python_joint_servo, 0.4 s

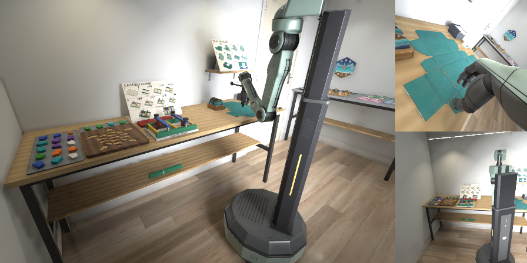R joints 42 0 130 -30 -103 39, 331 -345 97, 0 -2 -100, -8 -100 2, 45, tips 19 24 148, 31 88 150, 8 88 150, -13 49 80. Torso joints 674. Base. Camera -40 1166 488, 43 -81 -39, -88 -47 1
arm.servo_j([0.730, 0.008, 2.270, -0.529, -1.803, 0.673])
arm.gripper.move(0.045)
arm.move_thumb(0.019, 0.024, 0.148)
arm.move_index(0.031, 0.088, 0.150)
arm.move_middle(0.008, 0.088, 0.150)
arm.move_ring(-0.013, 0.049, 0.080)
torso.move(0.674)
base.move(0.000, 0.000, 0.000)

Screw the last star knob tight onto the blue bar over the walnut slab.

arm.servo_j([0.966, 0.080, 2.149, -0.507, -1.732, 0.655])
arm.move_thumb(0.019, 0.024, 0.149)
arm.move_ring(-0.013, 0.049, 0.079)
